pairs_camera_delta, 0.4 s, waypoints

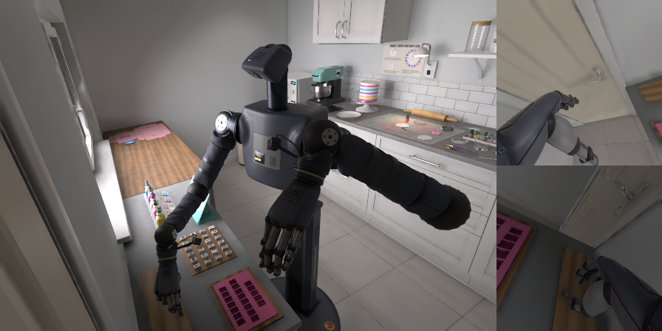R -235 452 923, 7 90 43, 12 42 -90, 29, tips 15 25 124, 24 69 125, 7 69 125, -10 40 66, -21 39 59. L 71 158 548, 7 90 44, 67 -37 64, 96, tips 15 12 123, 21 -106 124, 4 -106 125, -13 -107 122, -28 -104 102. Base. Camera 860, -7 -90 -44

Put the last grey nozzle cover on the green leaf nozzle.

R: position x=+3 y=+31 z=+16 rotation rx=+0.0 ry=+0.1 rz=+0.0 grip=-13 thumb thumb_x=+1 thumb_y=+7 thumb_z=+0 index index_x=+0 index_y=-7 index_z=+0 middle middle_x=+0 middle_y=-9 middle_z=+0 ring ring_x=+0 ring_y=-1 ring_z=-1 little little_x=+0 little_y=+0 little_z=+0 | L: position x=+0 y=+0 z=+0 | base forward=+0 left=+0 turn_left=+0.0
